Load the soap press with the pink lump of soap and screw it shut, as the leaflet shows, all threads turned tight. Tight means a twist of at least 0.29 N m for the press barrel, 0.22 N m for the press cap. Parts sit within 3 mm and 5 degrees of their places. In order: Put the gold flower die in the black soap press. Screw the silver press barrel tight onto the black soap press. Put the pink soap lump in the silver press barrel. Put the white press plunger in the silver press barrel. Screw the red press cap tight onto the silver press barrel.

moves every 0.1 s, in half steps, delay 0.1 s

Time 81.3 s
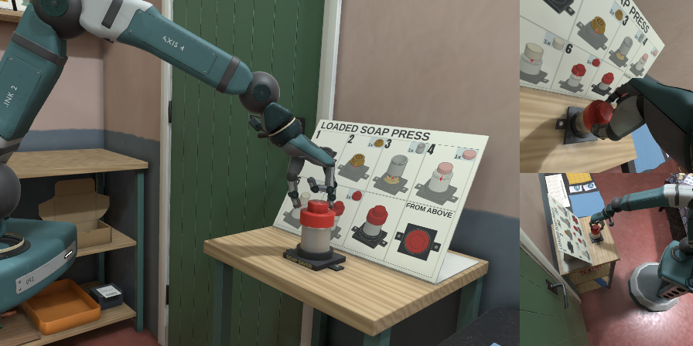C509 R528550466501600500599499514029t516520624i516585626m506543575e417468447

R546500490i499489499
R537502529500496502500i500497500
R514502552500490500500i500501500
R485500557500490498500
R468502546500492498500t509511500i500501500
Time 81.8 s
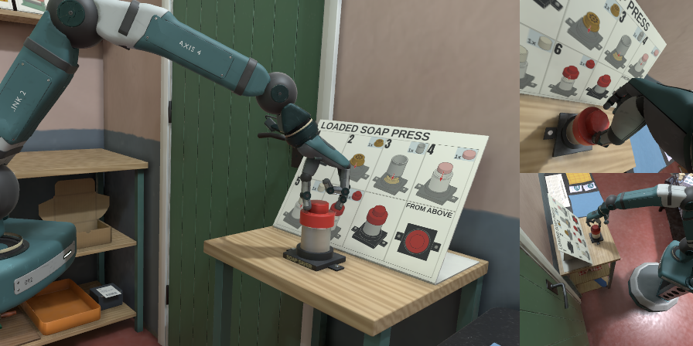C509 R535550469500600500599500516035t508509624i515574625m506543574e424471448

R475502523t507512500
R489498509t502503500
Rt499499500
R500500502
R497500496
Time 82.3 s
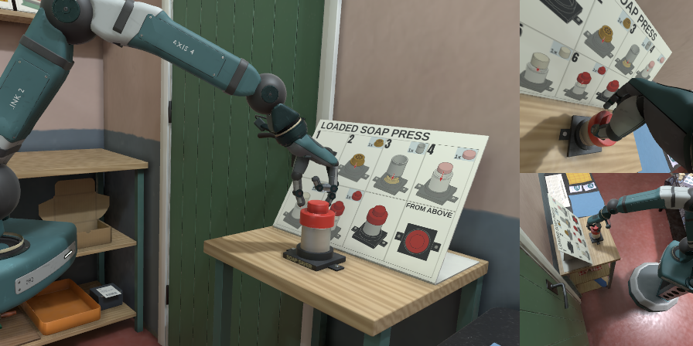C509 R531550474500600500598500518025t516519624i515575625m506543575e420470449

R482500480500502500500
R473498462500506500500
R487498446500510500500
R512500437500512502500i499495500
R532502452500510502500i499488500
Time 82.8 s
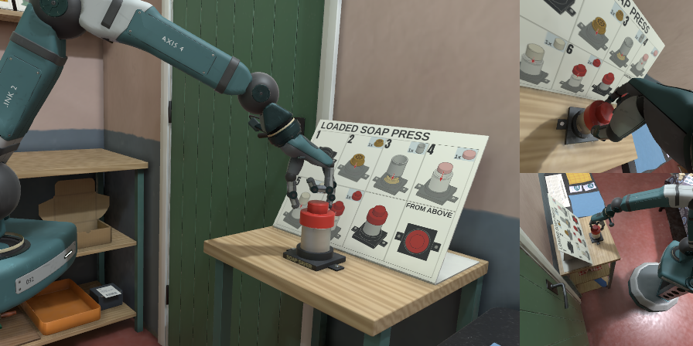C509 R528550466501600500599499514031t515519624i516586626m506543575e417468447

R544500485i500488499
R539502525500496500500i500497499
R520502549500490500500i499500500
R489500555500490498500i500502500
R468502548500492498500t509510501
